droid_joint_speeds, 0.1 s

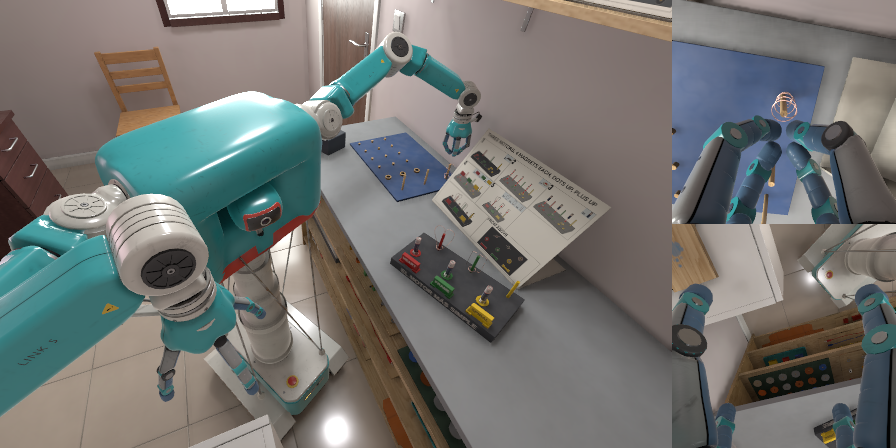R joints 82 70 -43 124 114 -109 -12, 339 -248 324, 0 0 -100, 0 100 0, 126, tips 0 -73 123, 72 0 123, 0 72 123, -72 0 123. L joints 22 112 -63 71 -53 58 -11, 249 780 134, 4 7 -100, 89 45 7, 11, tips 0 12 123, 12 0 123, 0 -12 123, -12 0 123. Torso joints 426. Base. Camera 577 -288 745, -46 55 -70, 76 65 2

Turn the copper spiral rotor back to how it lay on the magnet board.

[0.00, 0.00, 0.00, 0.00, 0.00, 0.00, 0.00, 0.00, 0.000, 0.000, 0.000, 0.000, 0.000, 0.000, 0.000, 0.000, 0.000, 0.000, 0.000, 0.000, -0.10, -0.03, -0.11, 0.09, 0.13, -0.32, -0.23, 0.91, 0.000, 0.000, 0.000, 0.000, 0.000, 0.000, 0.000, 0.000, 0.000, 0.000, 0.000, 0.000, 0.000, 0.000, 0.000, 0.00]
